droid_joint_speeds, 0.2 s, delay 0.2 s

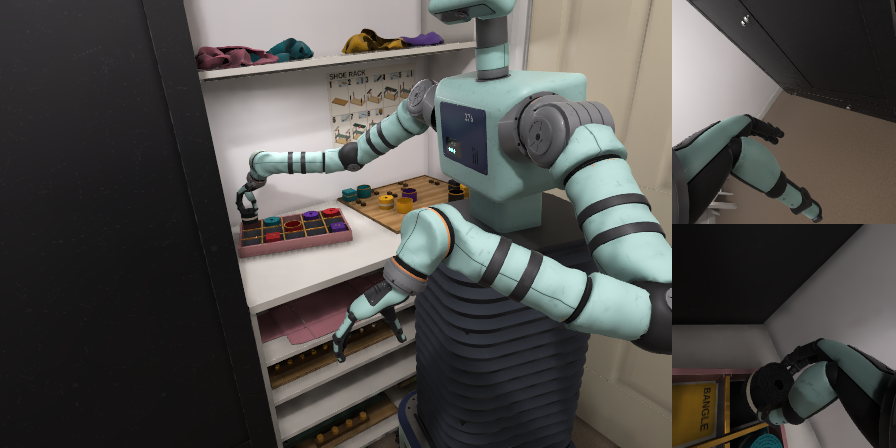R joints 38 44 -1 56 38 -78 63, 578 -569 93, 0 0 -100, 66 -75 0, 51, tips 13 8 105, 19 71 106, 3 71 105. L joints 10 55 -7 130 68 -98 69, 417 310 163, 0 0 -100, -100 0 0, 81, tips 13 10 103, 18 -89 104, 3 -90 105. Torso joints 270. Base. Camera 554 799 590, -18 -90 -40, -97 24 -9

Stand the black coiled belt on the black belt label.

[0.00, -0.06, -0.07, -0.21, -0.12, 0.27, -0.06, 0.56, 0.000, 0.000, 0.000, 0.000, 0.000, 0.000, 0.000, 0.000, 0.000, 0.00, 0.00, 0.00, 0.00, 0.00, 0.00, 0.00, 0.00, 0.000, 0.000, 0.000, 0.000, 0.000, 0.000, 0.000, 0.000, 0.000, 0.000, 0.000, 0.000, 0.00]
